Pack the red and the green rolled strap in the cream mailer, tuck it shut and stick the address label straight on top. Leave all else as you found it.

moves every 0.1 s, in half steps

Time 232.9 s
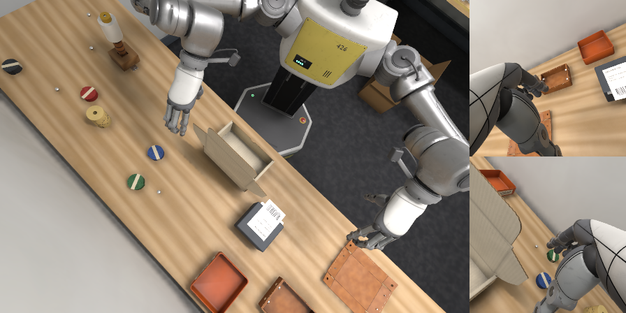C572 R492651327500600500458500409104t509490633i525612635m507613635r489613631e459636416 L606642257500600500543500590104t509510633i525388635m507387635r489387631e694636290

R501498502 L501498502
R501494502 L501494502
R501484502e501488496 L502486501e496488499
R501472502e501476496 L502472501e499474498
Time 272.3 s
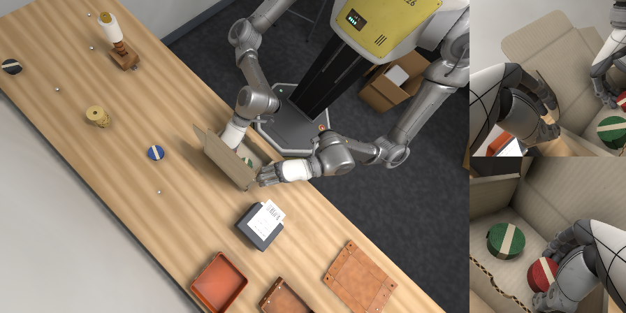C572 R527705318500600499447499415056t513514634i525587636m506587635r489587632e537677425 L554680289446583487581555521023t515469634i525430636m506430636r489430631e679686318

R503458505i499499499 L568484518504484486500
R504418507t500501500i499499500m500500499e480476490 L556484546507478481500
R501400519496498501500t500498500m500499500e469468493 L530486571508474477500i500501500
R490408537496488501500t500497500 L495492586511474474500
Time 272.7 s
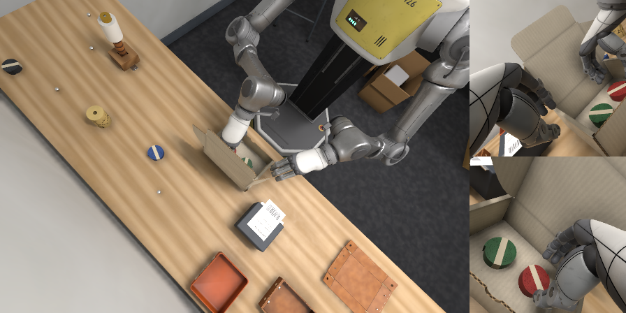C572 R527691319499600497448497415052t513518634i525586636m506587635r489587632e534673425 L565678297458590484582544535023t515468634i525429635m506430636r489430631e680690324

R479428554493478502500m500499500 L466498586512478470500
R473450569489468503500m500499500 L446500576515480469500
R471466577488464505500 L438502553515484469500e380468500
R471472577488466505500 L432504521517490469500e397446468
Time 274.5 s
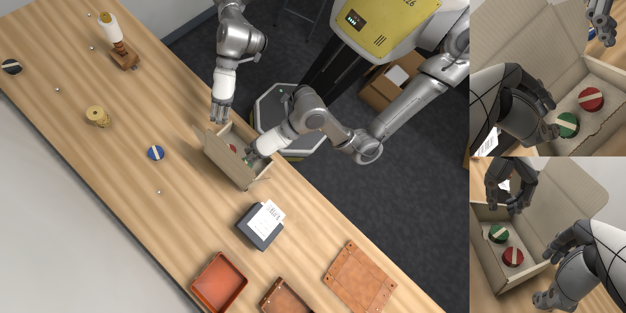C572 R517675343498599483484483403054t513516634i524586636m506586635r489587632e521666456 L546680310496600498583505555022t515469634i525430635m506430636r489430631e644677319

R479500501496490501500t500503500i500497500m500497500r500497500 L494516490
R452502501492478500500t501506500i500493500m500494500r500493500 L487536478
R429502501488470499500t501509500i500491500m500491500r500491500 L481556470
R419500501484468500500t502510500i500490500m500490500r500490500 L482564468
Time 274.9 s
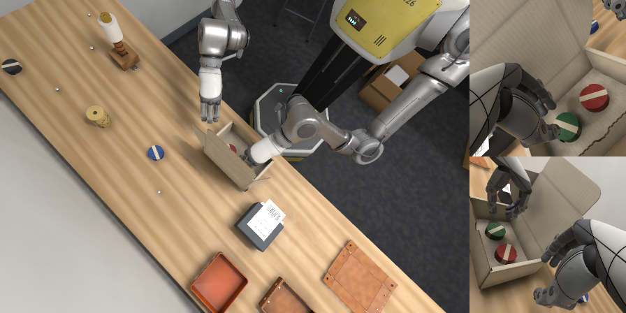C572 R507676343501597477501477403039t514523634i524578636m506578635r489579632e517662460 L543689305496600498583505555022t515468634i525430635m506430636r489430631e645678319

R415500501484466500500t502510500m500490500r500494500 L488560476
R415500501484466500500t500503500i500494500m500495500r500494500 L495550486
R417500492484466498500t500503500m500496500r500495500 L499538496
R423502477484464498500t500501500m500499500 L502532501
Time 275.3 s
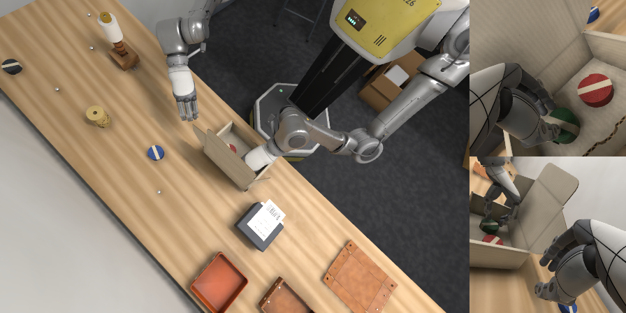C572 R488677341510594467524465409025t515530634i524570636m506570635r489571632e512653460 L541699303496600498583505555022t515468634i525430635m506430636r489430631e647680321

R435504457486464498500t500507498i500495498m500497499 L504528501
R452508441486466496500t500501500i500499500m500499500 L504528499
R487514434490474497500t500503500i500498500m500499500 L502528499
R519520439492484498500t500507498i500496499m500498499
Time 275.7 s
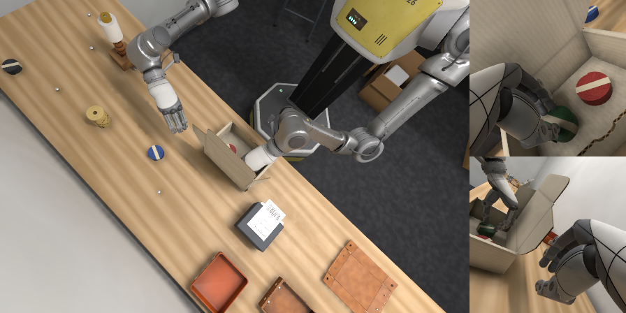C572 R482678329521590461542456421019t516533634i524568635m506569635r489570632e511647437 L541699303495600498583505555022t516468634i525430635m506430636r489430631e647680322

R538522459496492499500t500499500i500501500m500501500
R545516479498500499500 Lt500501501
R545510508498512499500
R543506531496522499500i500502500 Lt500501501
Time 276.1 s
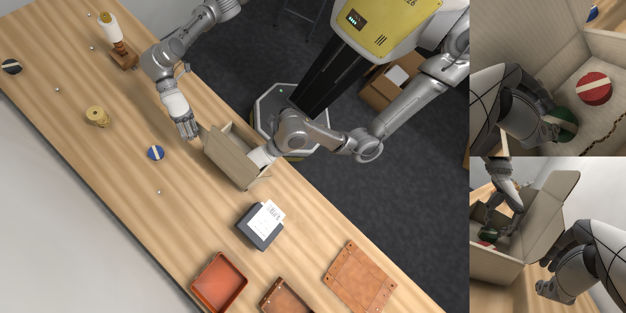C572 R491682327520589459539454420021t516532634i524569635m506570635r489570632e514653437 L541700303496600498583504555022t516468634i525430635m506430636r489430631e647680321

R546502537494530498500
R547500532494536498500i501501500 Lt500502501
R552500521494538498500
R556500509492536498500 Lt500502502
